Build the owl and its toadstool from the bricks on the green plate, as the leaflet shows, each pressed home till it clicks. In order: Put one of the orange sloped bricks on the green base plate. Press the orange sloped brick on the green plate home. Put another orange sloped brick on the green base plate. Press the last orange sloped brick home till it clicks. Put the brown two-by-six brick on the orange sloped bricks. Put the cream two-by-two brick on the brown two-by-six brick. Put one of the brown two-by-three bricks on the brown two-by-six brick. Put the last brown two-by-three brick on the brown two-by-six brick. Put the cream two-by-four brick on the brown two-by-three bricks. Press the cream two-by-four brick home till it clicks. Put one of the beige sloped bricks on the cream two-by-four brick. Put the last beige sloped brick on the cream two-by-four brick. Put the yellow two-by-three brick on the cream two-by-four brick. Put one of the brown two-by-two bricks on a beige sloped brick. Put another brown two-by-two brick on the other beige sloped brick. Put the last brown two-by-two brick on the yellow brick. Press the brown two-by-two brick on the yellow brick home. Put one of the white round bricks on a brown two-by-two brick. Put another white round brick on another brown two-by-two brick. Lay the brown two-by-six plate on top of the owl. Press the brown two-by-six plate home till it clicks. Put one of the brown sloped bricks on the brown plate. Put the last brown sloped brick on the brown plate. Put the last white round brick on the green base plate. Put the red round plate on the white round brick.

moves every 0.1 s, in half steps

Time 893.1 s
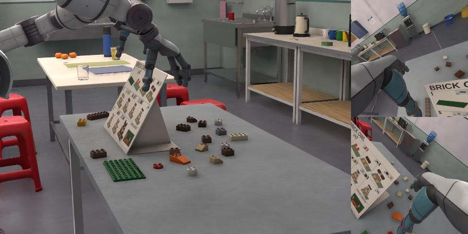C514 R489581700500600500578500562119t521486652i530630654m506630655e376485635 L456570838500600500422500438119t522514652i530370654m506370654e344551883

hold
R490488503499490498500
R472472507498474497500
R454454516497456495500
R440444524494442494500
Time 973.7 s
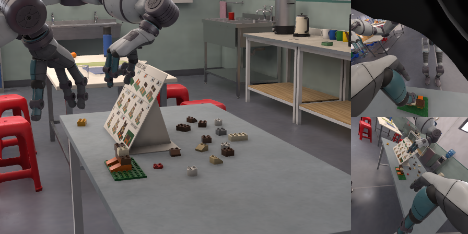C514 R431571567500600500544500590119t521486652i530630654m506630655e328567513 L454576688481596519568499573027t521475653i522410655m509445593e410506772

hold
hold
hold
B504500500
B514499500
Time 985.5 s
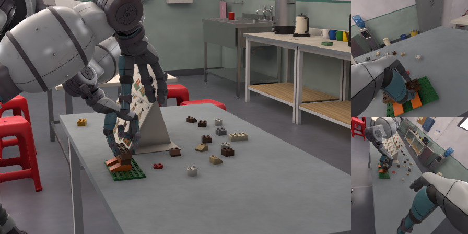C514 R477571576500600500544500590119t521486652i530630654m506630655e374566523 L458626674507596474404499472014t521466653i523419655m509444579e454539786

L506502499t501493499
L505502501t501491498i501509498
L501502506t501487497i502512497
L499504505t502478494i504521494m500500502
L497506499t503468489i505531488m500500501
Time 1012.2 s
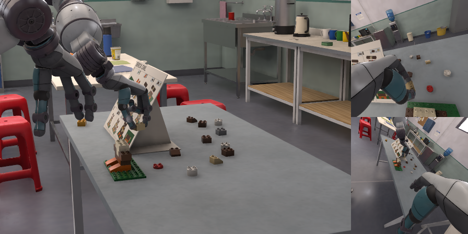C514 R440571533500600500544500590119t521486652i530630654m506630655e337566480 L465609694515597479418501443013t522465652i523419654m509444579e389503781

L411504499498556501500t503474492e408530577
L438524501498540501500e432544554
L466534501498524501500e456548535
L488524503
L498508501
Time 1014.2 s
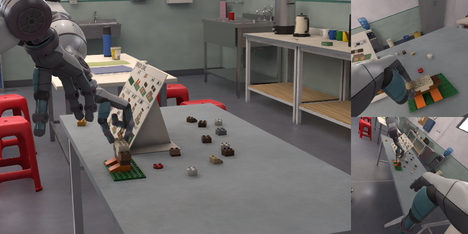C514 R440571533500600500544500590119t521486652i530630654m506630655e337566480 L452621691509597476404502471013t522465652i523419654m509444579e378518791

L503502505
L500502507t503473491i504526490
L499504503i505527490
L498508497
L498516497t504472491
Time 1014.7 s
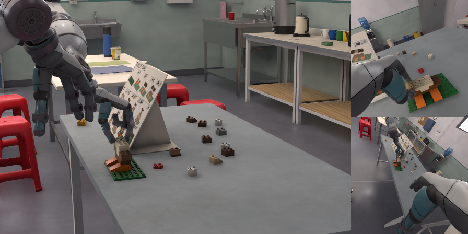C514 R440571533500600500544500590119t521486652i530630654m506630655e337566480 L453621692509597476404502471013t522465652i524420654m509444579e378519791

L499524498
L499528498
L499530498t502472491e511512491
Le510510494
hold
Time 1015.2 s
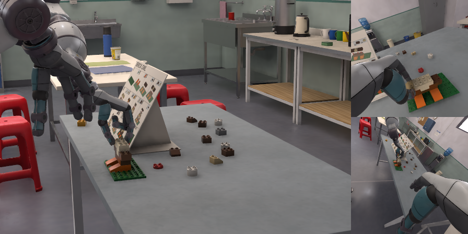C514 R439571533500600500544500590119t521486652i530630654m506630655e337566480 L453623692510596475405503470012t523464652i525419654m509444579e378519791

hold
hold
L499520498t501483495i501517495
L499512498t500497499i500503499
L499508498t500501500i501500500
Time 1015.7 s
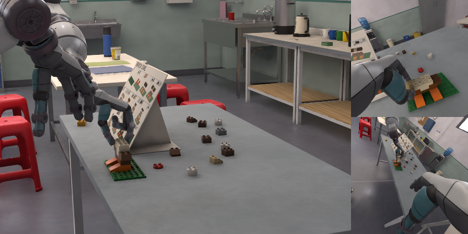C514 R440571533500600500544500590119t521486652i530630654m506630655e337566480 L452623692510596476404502470014t522465652i524418654m509444579e378520791

L500504500i501500500
L500498500t500501500
L499496498t500501500i499500500
Lt500503500i499498500
L502498499i500497500
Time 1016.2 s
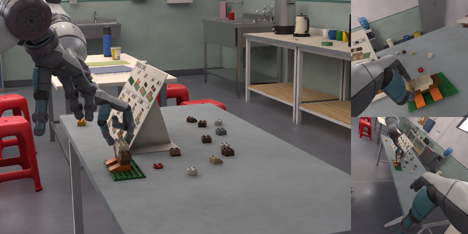C514 R440571533500600500544500590119t521486652i530630654m506630655e337566480 L452623691509597476404502471018t522469652i524416654m509444579e378520791

hold
L500498500t500502500i500498500m500501505
L498494501t500502501i499499501m500500507
L500482500501498502500t499504501i498497501m500500507
L504460502502490503500t499504500i498496500m500500507e505466497
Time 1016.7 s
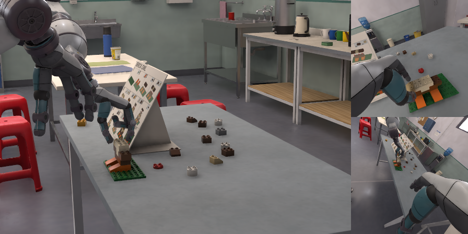C514 R440571534500600500544500590119t521486652i530630654m506630655e337566480 L453620692509597476405501469024t521473653i523412655m509445587e378518791

L509438504502478503500t500503500m500501506e513456487
L519436509506454506500e537462472
L528446516510430508500m500500502e562474452
L532454518510420508500m500500502e575482435
L533458517511420507500e575482430
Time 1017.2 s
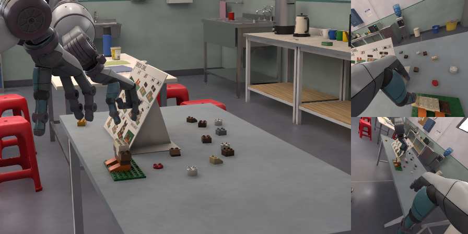C514 R440571533500600500544500590119t521486652i530630654m506630655e337566480 L459605696513598486433499426027t521475653i522409654m509446592e388510783

L527468514510434508500e563490437
L520474511507450508500e544494453
L510488508506472506500
L504496502504490502500
hold
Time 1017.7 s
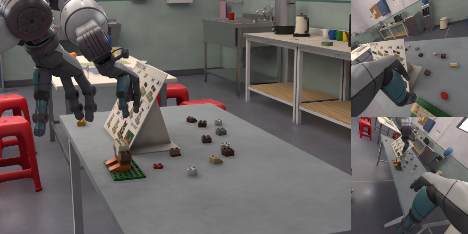C514 R440571533500600500544500590119t521486652i530630654m506630655e337566480 L462601698512599494459500409027t521475653i522409654m509446593e398509773

L500500500
hold
B500496500
B500490500
B500483500
B500476500
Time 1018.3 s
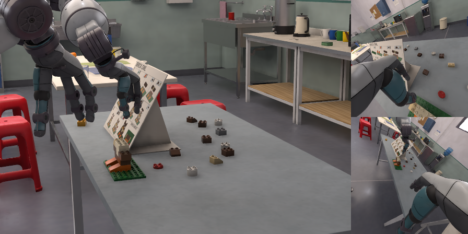C514 R441570531500600500544500590119t521486652i530630654m506630655e338566476 L463601695512599494459500409027t521475653i522409654m509446593e399509769

B501471500
B501468500
B501466500
B500465501
B500467501
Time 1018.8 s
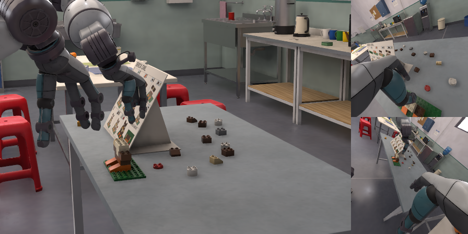C514 R447571512500600500544500590119t521486652i530630654m506630655e343566460 L468601677512599495459500409027t521475653i522409654m509446593e404509753

B500471500
B501475500
B501480500
B500487500
hold
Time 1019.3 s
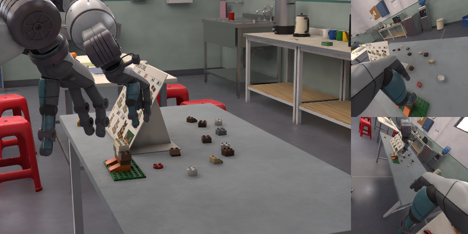C514 R450571501500600500544500590119t521486652i530630654m506630655e346566448 L472601666512599495459500409027t521475653i522409654m509446593e407509741

hold
hold
hold
hold
hold
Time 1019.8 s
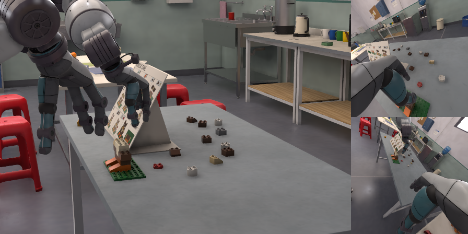C514 R450571502500600500544500590119t521486652i530630654m506630655e346566448 L471601667512599495459500409027t521475653i522409654m509446593e407509741

hold
hold
hold
hold
hold
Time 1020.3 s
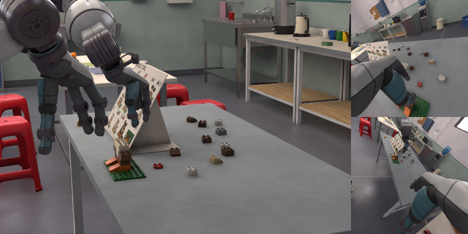C514 R449571502500600500544500590119t521486652i530630654m506630655e346566448 L471601667512599495459500409027t521475653i522409654m509446593e407509741

L524514509501488502500
L549528520502476503500
L575544528501466506500e535532461
L590550535501458506500e541536451
L598554540501454506500e544544441
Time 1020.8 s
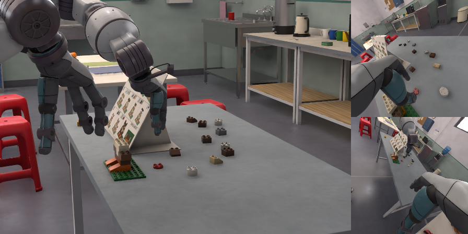C514 R449571502500600500544500590119t521486652i530630654m506630655e346566448 L485609673509600498481500402027t521475653i522409654m509446593e414515734

L600556541501452506500e546552436
L601556542500452504500e547556426
L600556541500454504500e546558417
L592548539502458503500e543554412
L582548533502462503500e539556408
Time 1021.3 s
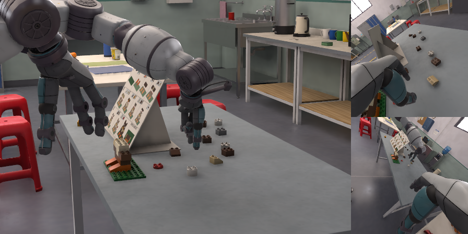C514 R450571502500600500544500590119t521486652i530630654m506630655e346566448 L513625685501600500527500404027t521475653i522409654m509446593e426530714

L570538528501466502500e532550409
L558530524500472500500e526542410
L535520516500484500500
L514508508502494499500
L502502503
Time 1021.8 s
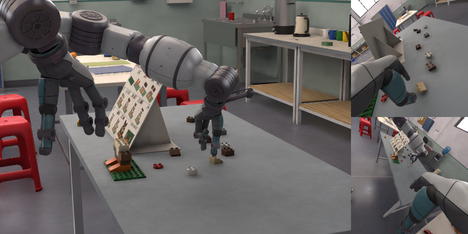C514 R450571502500600500544500590119t521486652i530630654m506630655e346566448 L523630689499600500543500410027t522475653i522409654m509446593e432539695

hold
hold
L509510499
L520524502t500499500
L525530504t500496500i500503500
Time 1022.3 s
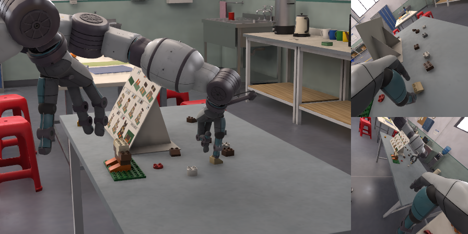C514 R449571502500600500544500590119t521486652i530630654m506630655e346566448 L525632689500600500543500410027t522475653i522409654m509446593e433541691

L524528505501500497500t500495500i500504500
L515520503t499500500i500499500
L505516501t500499500i500501500
L501510502t500496500i501504500
L500506500t500496500i501508500
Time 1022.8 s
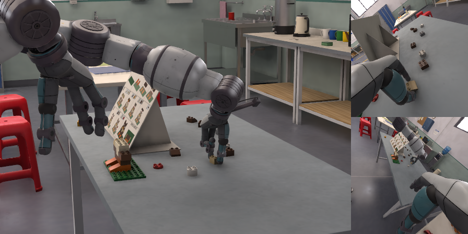C514 R449571502500600500544500590119t521486652i530630654m506630655e346566448 L528638690501600500543500410019t522469653i523414655m509446593e433546684

Lt500496500i500504500
Lt500496500i500504500
Li500504500
Lt500494499i501506499m500500499
L500490500t502483495i503517495m500500496
L500478500t502473491i504526491
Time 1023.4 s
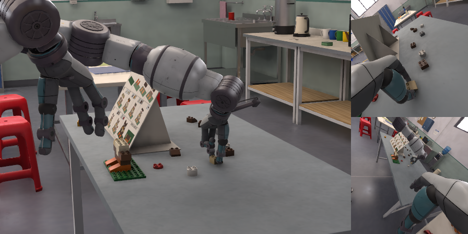C514 R449571502500600500544500590119t521486652i530630654m506630655e346566448 L528638690501600500543500410014t521466653i523418655m509446592e433546684

L492460498500508500500t503475492i504524492m500500496
L478450494498516501500t502475492i504525492m500500496
L463450492498526501500t503476493i504524492m500500496e483440598
L448460486500536500500t503477493i504523493m500500496e475440603
L439470483501544502500t503478493i504522493m500500496e468446600
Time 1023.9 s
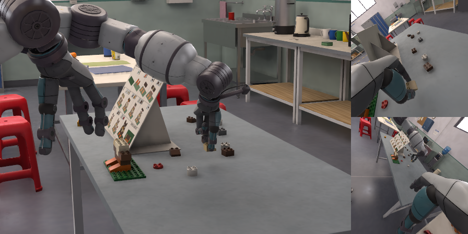C514 R449571502500600500544500590119t521486652i530630654m506630655e346566448 L522626688501600501526500403012t521464653i524419654m509446585e430533704

L429474477499550503500t503479494i503521494m500500496e461450599
L416478475499558503500t503480494i502520494m500500496e454448599
L408478473498566501500t503481495m500499497e447446596
L400478473499570503500t502482495i502519494e443448592
L397480470499572503500i502518495m500499499e440454587
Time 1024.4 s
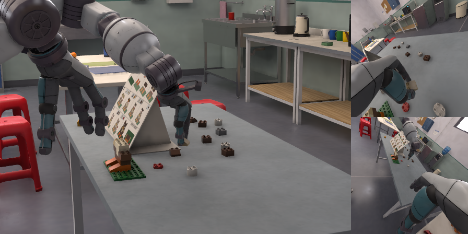C514 R450571502500600500544500590119t521486652i530630654m506630655e346566448 L502620682502600501478501402013t522465653i523419655m509445579e417519729

L396482469498574504500t502483495e436458581
L398478469498574504500e435458575
L398480469499572503500e433462572
L399484471498572501500i503517495e432470566
L405484472498568501500e430476562
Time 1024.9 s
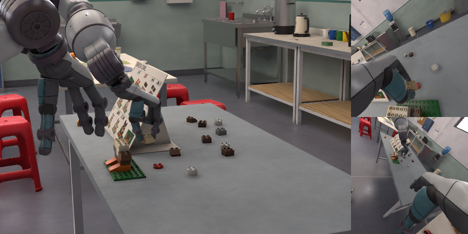C514 R450571502500600500544500590119t521486652i530630654m506630655e346566448 L473614673501600501418502442013t522465653i523419655m509444579e401509748

L419496476499558503500e442482551
L440508482499544503500e459494533
L465514488498528501500t502482495i502518494e474502520
L485508495e487502510
L497500499498502501500e495500503
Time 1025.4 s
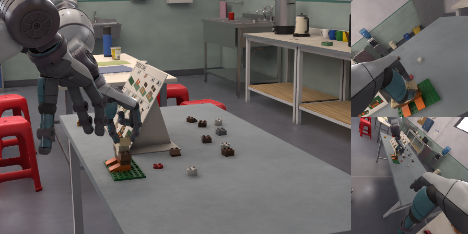C514 R450571502500600500544500590119t521486652i530630654m506630655e346566448 L459615668501600501404502473013t521465653i523419654m509444579e391507756

Lt503480494i503520494
Lt503478493i503522493
hold
L503502501i504522493
L501508502498498501500
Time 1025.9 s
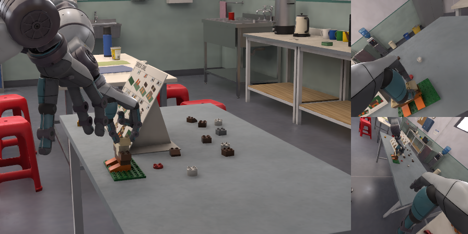C514 R449571502500600500544500590119t521486652i530630654m506630655e346566448 L459615669501600500404501473013t522464653i523419654m509444579e391508756

L499516503498496501500
L500522504
L499524503
L499522503501500497500
L499516503
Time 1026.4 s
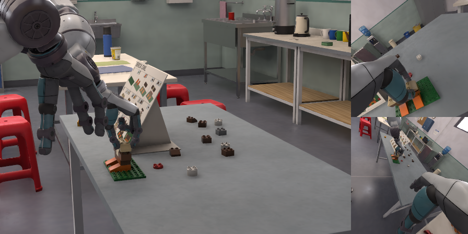C514 R450571502500600500544500590119t521486652i530630654m506630655e346566448 L459620669501600500404501471013t522464653i524419654m509444579e391512756

L498510501
L495504499
L497504502
L499504505e492512507
L505506504e492520507
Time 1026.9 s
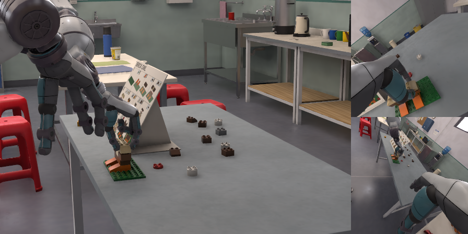C514 R449571502500600500544500590119t521486652i530630654m506630655e346566448 L458621670502600500404502471013t522464653i524419654m509444579e390514757

L506504499t504474492i504526491e496522505
L503504498t504471491i504529490e497516502
L497508499t504471490
L497516499
L496524500
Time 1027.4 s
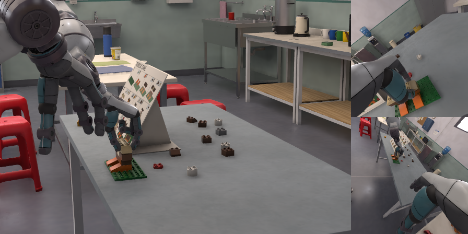C514 R449571502500600500544500590119t521486652i530630654m506630655e346566448 L459622670502600500404502471012t522464653i523419654m509444579e389517757

L497528499i505530489
L497532502t503471490
L497532502
hold
hold
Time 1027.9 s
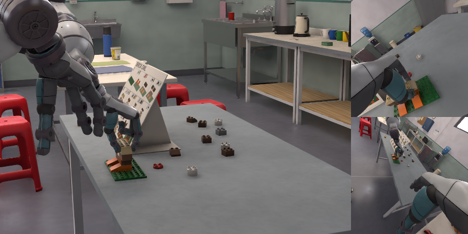C514 R449571502500600500544500590119t521486652i530630654m506630655e346566448 L459623669503600500404503471012t521463652i523418654m509444579e389519757

hold
L497522502t503478494i504523493
L497514502t501493498i501508498
L498508501t500501500i500501500e503496498
L498504501i500501500
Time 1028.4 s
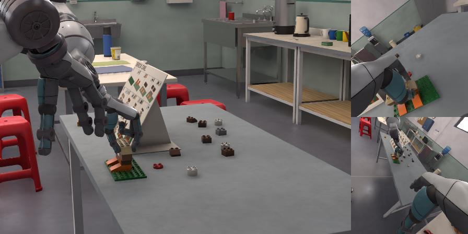C514 R449571502500600500544500590119t521486652i530630654m506630655e346566448 L459623670502600500404502471014t521465652i523417655m509444579e390518757

L498500501t500501500i500501500
L498498501i500500499
Lt500502500i500498500
L500498500t500504500i499496500
hold
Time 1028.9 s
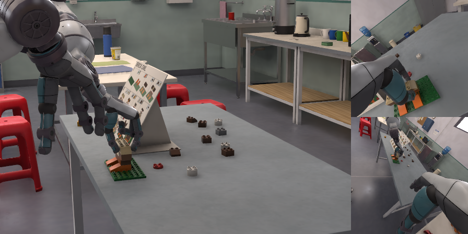C514 R449571502500600500544500590119t521486652i530630654m506630655e346566448 L459623670502600500404501471020t521469652i522413655m509444579e389518757

L500498500t500504500i500498500m500501505
L500494500m500502509
L499484503t501503501i500499500m500502509
L497468515499506503500t500506501i499495500m500500507
L495456535499512503500t500509501i499492500m500499504e454458529
